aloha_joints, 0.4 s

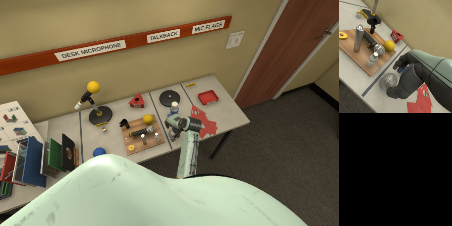R joints -37 3 102 24 -76 -41, 405 360 76, 0 0 -100, 21 98 0, 65, tips 19 14 148, 31 98 150, 8 98 149, -13 49 74. Torso joints 806. Base. Head 46 55. Camera 79 52 915, 39 41 -82, 72 -69 0
[-0.639, 0.045, 1.780, 0.420, -1.330, -0.719, 0.56, 0.019, 0.014, 0.148, 0.031, 0.098, 0.150, 0.008, 0.098, 0.149, -0.013, 0.049, 0.074, 0.806, 0.000, 0.000, 0.000, 0.808, 0.967]

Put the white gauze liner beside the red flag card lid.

[-0.645, 0.183, 1.851, 0.405, -1.522, -0.629, 0.56, 0.019, 0.014, 0.148, 0.030, 0.098, 0.150, 0.008, 0.098, 0.150, -0.013, 0.049, 0.079, 0.806, 0.000, 0.000, 0.000, 0.808, 0.966]
